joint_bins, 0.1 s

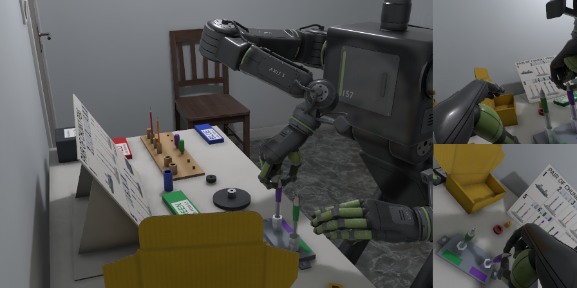R joints 100 8 -106 121 61 -94 127, 377 18 119, 0 0 -100, 98 -21 0, 1, tips 16 35 106, 18 57 108, 7 45 63, -10 43 56, -22 42 51. L joints -14 13 23 127 83 -58 -26, 397 201 121, 42 -67 -61, -74 14 -66, 96, tips 15 12 123, 21 -106 124, 4 -106 125, -13 -107 122, -28 -104 102. Torso joints 393. Base. Camera 967 655 600, -51 -76 -40, -83 56 -1

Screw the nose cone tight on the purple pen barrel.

125 122 131 120 137 118 141 0 129 130 126 129 126 126 128 128 128 128 128 128 128 128 128 128 128 128 128 128 128 128 255 128 128 128 128 128 128 128 128 128 128 128 128 128 128 128 128 128 128 128
